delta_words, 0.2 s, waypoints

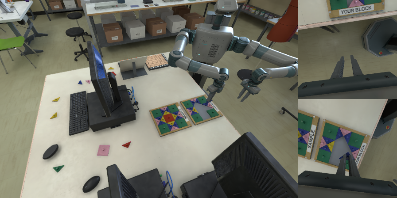R 493 843 716, -1 100 1, 87 0 50, 11. L 777 870 746, 0 100 -1, -34 1 94, 26. Base. Camera 959, 0 76 65, 100 0 0

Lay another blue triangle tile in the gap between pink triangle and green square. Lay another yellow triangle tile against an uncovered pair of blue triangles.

R right 25 down 48 near 11 cw 6 close 4 L near 1 tipaway 0 B500500500
